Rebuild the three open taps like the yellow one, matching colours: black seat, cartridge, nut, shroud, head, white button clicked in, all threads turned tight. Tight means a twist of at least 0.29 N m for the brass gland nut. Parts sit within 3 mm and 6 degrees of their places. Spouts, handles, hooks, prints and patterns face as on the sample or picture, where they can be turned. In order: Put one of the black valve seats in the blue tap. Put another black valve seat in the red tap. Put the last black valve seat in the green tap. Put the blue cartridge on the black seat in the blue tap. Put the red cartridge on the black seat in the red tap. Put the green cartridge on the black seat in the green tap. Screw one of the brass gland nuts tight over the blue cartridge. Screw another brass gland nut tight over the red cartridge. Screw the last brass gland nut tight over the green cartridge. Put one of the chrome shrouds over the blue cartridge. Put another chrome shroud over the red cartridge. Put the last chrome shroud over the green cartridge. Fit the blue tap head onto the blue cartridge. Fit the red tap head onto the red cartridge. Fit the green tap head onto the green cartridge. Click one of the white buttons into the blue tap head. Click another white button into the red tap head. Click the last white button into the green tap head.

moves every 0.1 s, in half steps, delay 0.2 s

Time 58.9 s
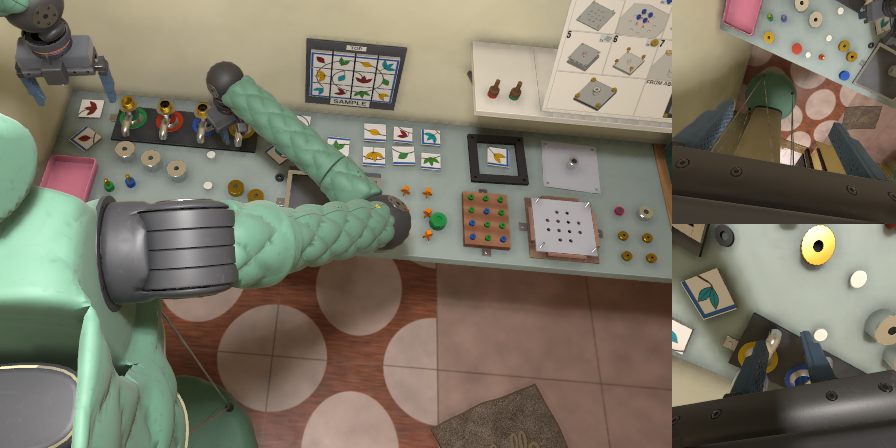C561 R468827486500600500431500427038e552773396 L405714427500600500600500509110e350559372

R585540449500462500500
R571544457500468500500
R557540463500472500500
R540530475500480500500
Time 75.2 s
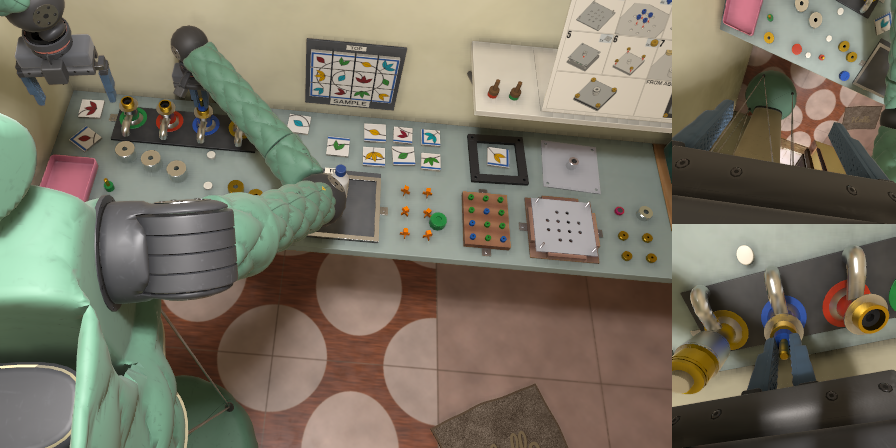C561 R437825516500600500400500508026e514785418 L405714427500600500600500509110e350559372

R500478497e502490513
R498464496
R498454487
R501454473
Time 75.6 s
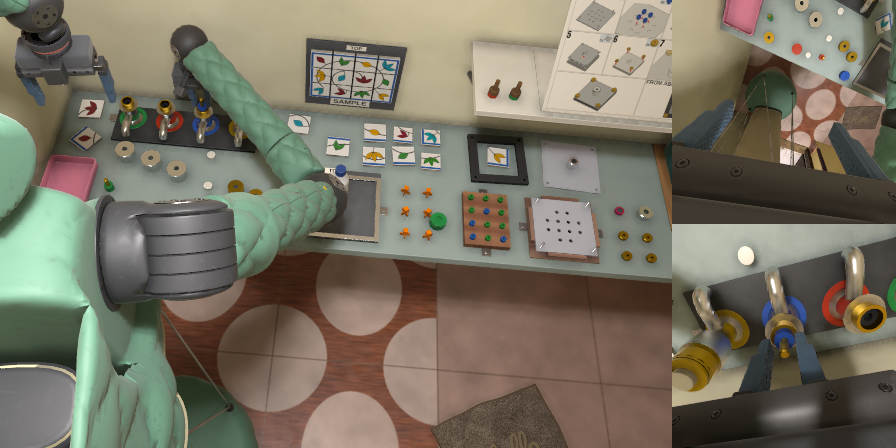C561 R437820516500600500400500508026e516784419 L405714427500600500600500509110e350559371

R506468445
R505486416
R506506395
R509520389
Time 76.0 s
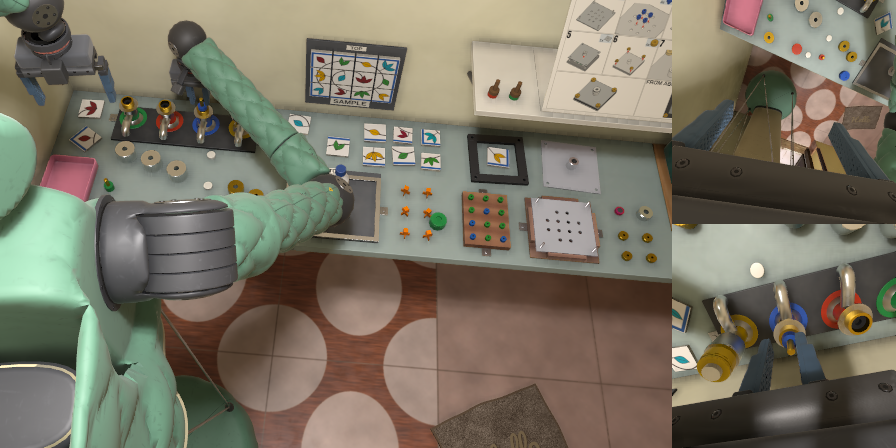C561 R438815503500600500400500508026e521785414 L405714427500600500600500509110e350559371

R509530387
R509534387500500500503
R506532390e541514431
R508532388499500499504e541508431
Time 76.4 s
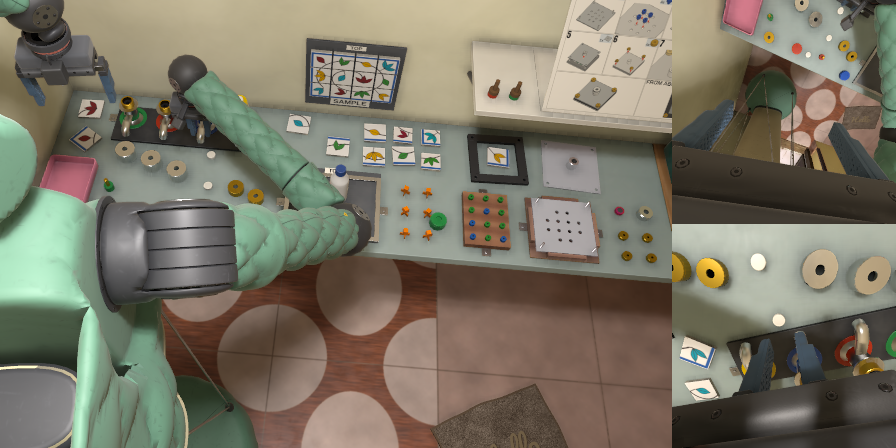C561 R440821483500600501400500508026e530790398 L405714427500600500600500509110e350559372

R507534385e538508428
R508534391e535506429
R508530402e533504437
R508524416
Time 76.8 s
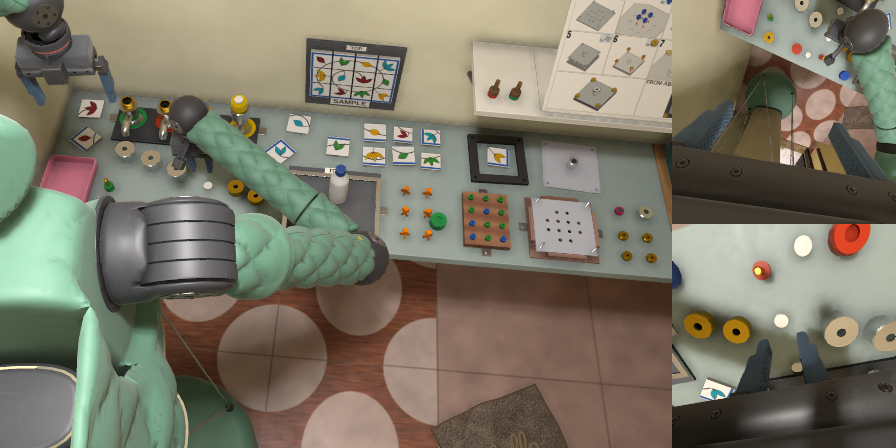C561 R442829457500600500400500508030e539791382 L405714427500600500600500509110e350559372

R503518439
R501512459
R500504480
hold
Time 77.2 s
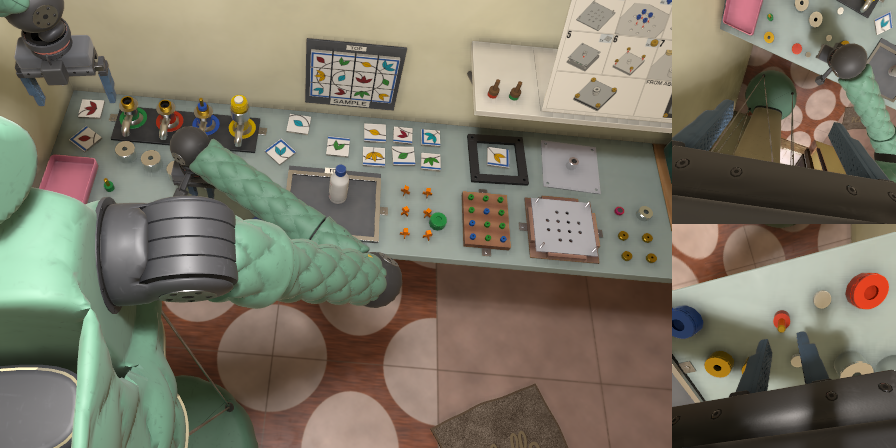C561 R443833446500600500400500508030e543792373 L405714427500600500600500509110e350559372

hold
hold
R499512499
R497526497
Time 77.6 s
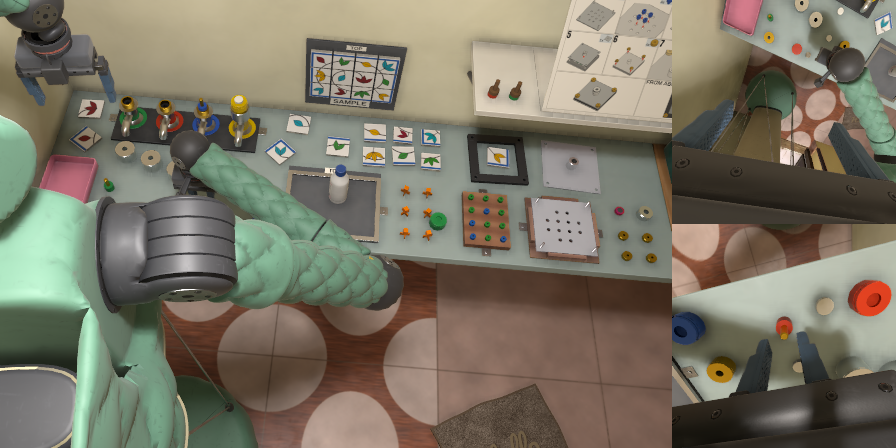C561 R443833446500600500400500508030e544792372 L405714427500600500600500509110e350559372

R497538497
R499540499
R499532499
R499520499
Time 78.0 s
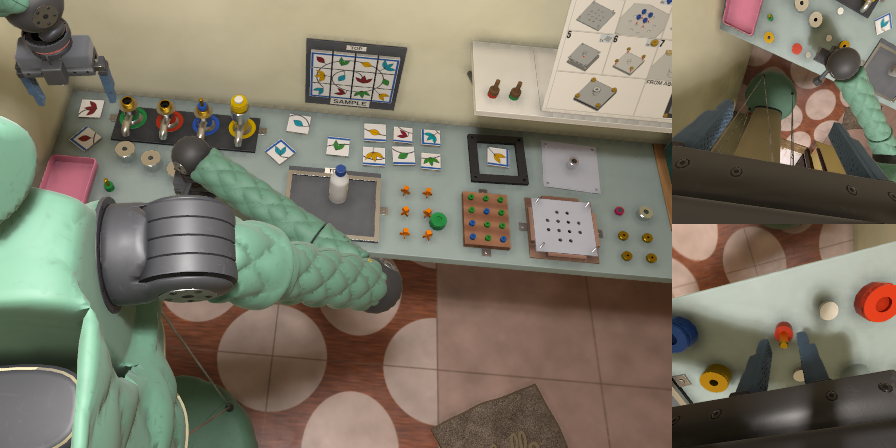C561 R443841446500600500400500508030e543793371 L405714427500600500600500509110e350559372

hold
hold
R499496499500500500470
hold
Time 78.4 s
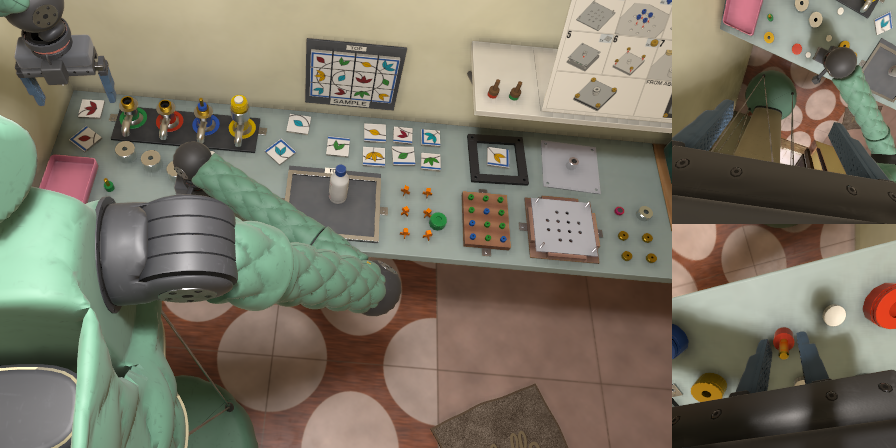C561 R443843446500600500400500508030e543793370 L405714427500600500600500509110e350559372

hold
hold
hold
hold
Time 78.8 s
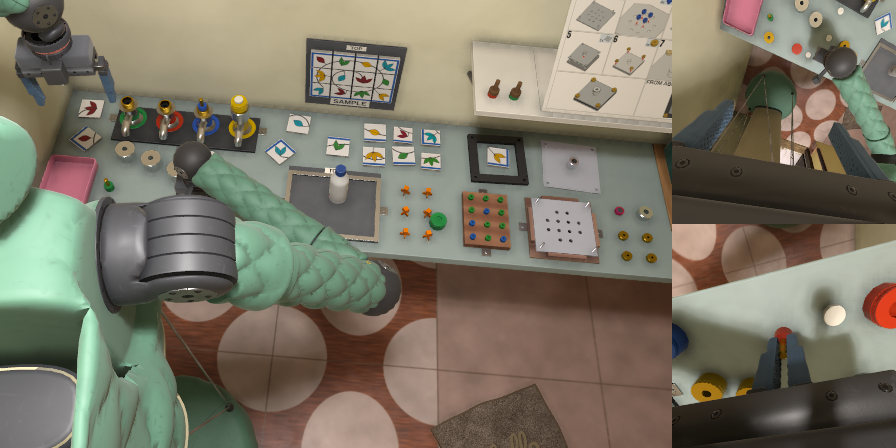C561 R443843446500600500400500508008e543793370 L405714427500600500600500509110e350559372

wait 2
R499484499
R497466503
R490442516
R484428531
R477420547
R473424557
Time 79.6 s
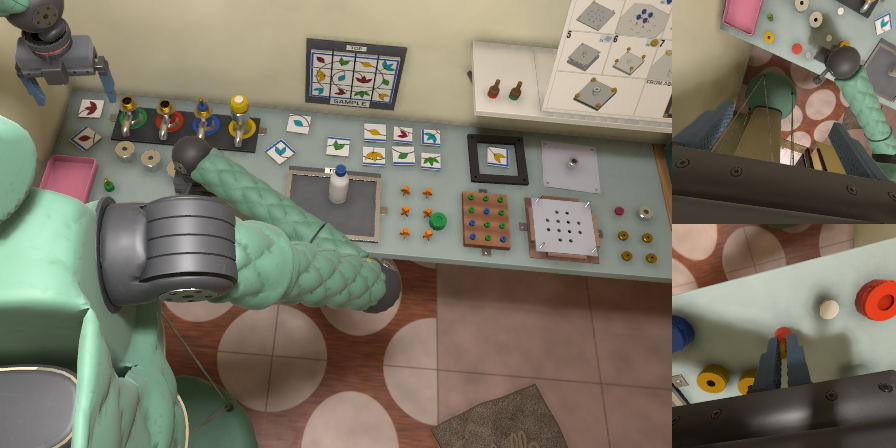C561 R442833450500600500400500508008e541793375 L405714427500600500600500509110e350559372

R465442571
R461462581
R457478591e455484593
R454482600e461466604
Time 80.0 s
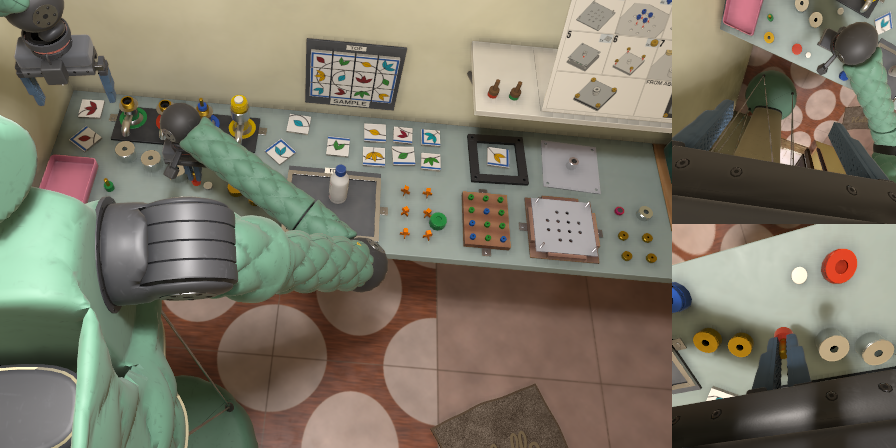C561 R436822462500600500400500508008e532793389 L405714427500600500600500509110e350559372

R455484601e453470596
R454486597e439484578
R453486599e431488575
R454484597
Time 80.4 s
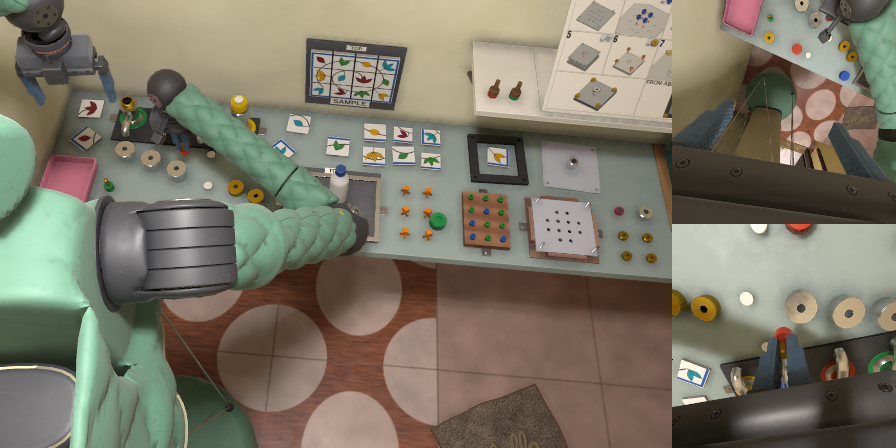C561 R427819483500600499400500508008e522788408 L405714427500600500600500509110e350559372

R454484597
R455486596
R461494584
R468500569
